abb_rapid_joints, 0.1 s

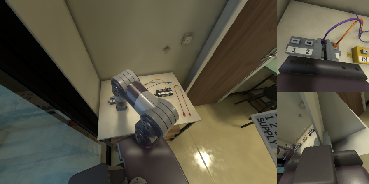R joints 41 18 27 86 -109 -93 77, 467 -265 335, 43 88 -22, 72 -48 -49, 7. L joints 113 -8 78 99 142 45 7, 3 571 83, 13 80 -59, 99 -17 -1, 14. Torso joints 712. Base. Head 70 52. Camera -34 71 741, 21 58 -79, 94 -34 0
T_ROB_R: MoveAbsJ [41.2,17.6,27.3,85.8,-109.3,-92.7,77.5], vmax, fine, tool0;
T_ROB_R: g_MoveTo 7.1;
T_ROB_L: MoveAbsJ [113.0,-8.4,78.3,99.4,142.4,45.3,7.4], vmax, fine, tool0;
T_ROB_L: g_MoveTo 14.2;
Set_torso [712.1];
Set_base [0.0,0.0,0.0];
Set_head [69.9,52.0];

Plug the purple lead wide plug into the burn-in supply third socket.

T_ROB_R: MoveAbsJ [41.3,17.8,27.5,85.8,-108.8,-93.2,76.9], vmax, fine, tool0;
T_ROB_R: g_MoveTo 0.0;
T_ROB_L: MoveAbsJ [110.7,-11.7,81.4,99.8,149.7,46.3,0.0], vmax, fine, tool0;
T_ROB_L: g_MoveTo 0.2;
Set_base [-0.1,-0.1,0.0];
